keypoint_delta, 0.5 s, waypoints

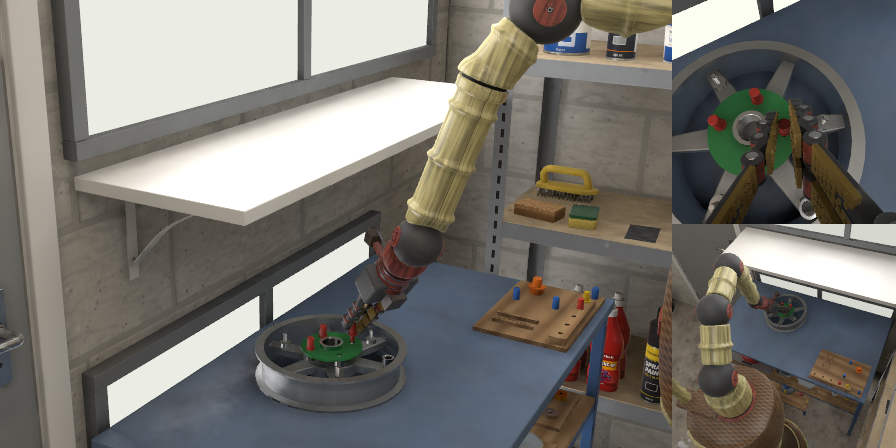R 45 713 1543, -34 76 55, 85 1 52, 11. Base. Camera 819, 1 32 95, 100 -2 0

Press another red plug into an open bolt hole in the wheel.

R502522499504501503496501497 B500500500
